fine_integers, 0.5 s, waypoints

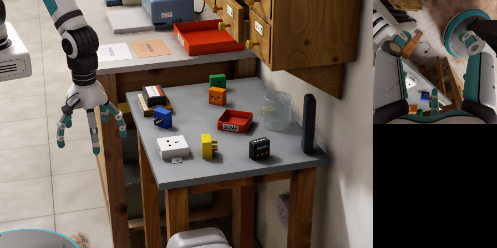R 245 -404 138, 2 6 -100, 12 99 6, 149, tips 0 -82 147, 78 -25 147, 49 67 147, -49 67 147, -78 -25 147. Base. Camera -78 -1810 872, 35 82 -45, 92 -40 -3
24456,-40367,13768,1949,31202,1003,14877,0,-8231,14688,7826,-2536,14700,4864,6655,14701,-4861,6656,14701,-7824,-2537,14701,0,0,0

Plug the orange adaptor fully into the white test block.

33161,-35446,12768,8909,29366,4759,12419,0,-6897,14699,6561,-2139,14703,4072,5550,14703,-4070,5549,14703,-6558,-2140,14703,63,-30,-1
